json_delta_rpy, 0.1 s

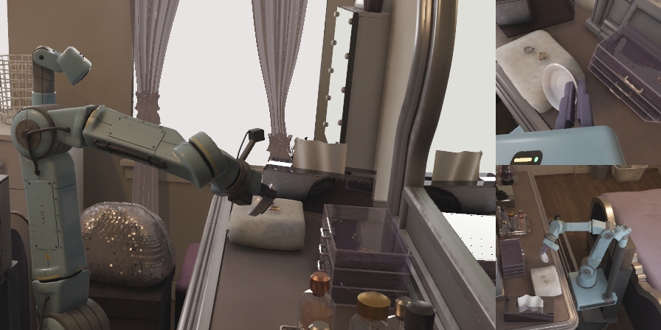R 426 79 136, 64 61 -47, 76 -57 30, 5. Base. Camera 438 -1130 537, -4 96 -27, 100 6 6

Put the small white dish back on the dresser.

{"arm": {"position": {"x": -1.3, "y": -12.6, "z": -6.7}, "rotation": {"roll": 2.0, "pitch": 4.3, "yaw": -3.6}, "grip": 0.00}}
